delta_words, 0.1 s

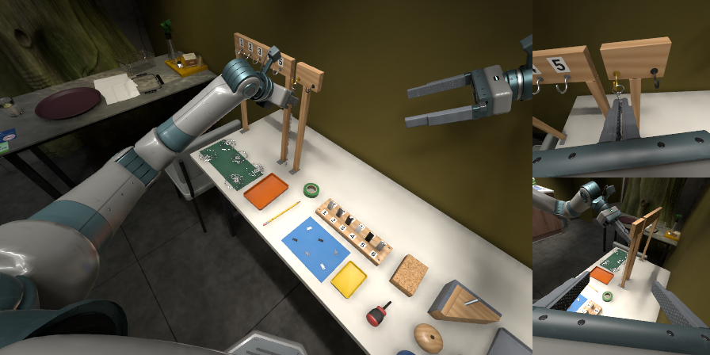R 368 328 516, -79 50 35, 40 -1 92, 128. L 85 405 672, 55 57 61, 74 0 -67, 5. Camera 735, 0 76 65, 100 0 0

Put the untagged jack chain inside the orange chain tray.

R right 0 tipaway 0 L right 0 close 5
